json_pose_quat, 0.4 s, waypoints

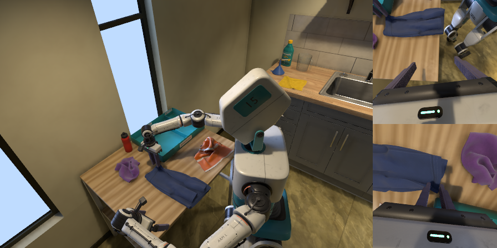R 620 -145 70, -7 3 -100, 91 -41 -7, 30. L 486 249 140, -19 -50 -85, -94 33 2, 128. Base. Camera 156 739 1132, 21 -76 -62, -97 -21 -7
{"right": {"position": [0.620, -0.145, 0.070], "rotation": [0.032, -0.841, -0.540, 0.018], "gripper": 0.030}, "left": {"position": [0.486, 0.249, 0.140], "rotation": [0.231, 0.558, -0.782, 0.155], "gripper": 0.128}, "base": [0.000, 0.000, 0.000]}

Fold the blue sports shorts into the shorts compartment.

{"right": {"position": [0.590, -0.168, 0.121], "rotation": [0.001, -0.705, -0.709, -0.002]}}
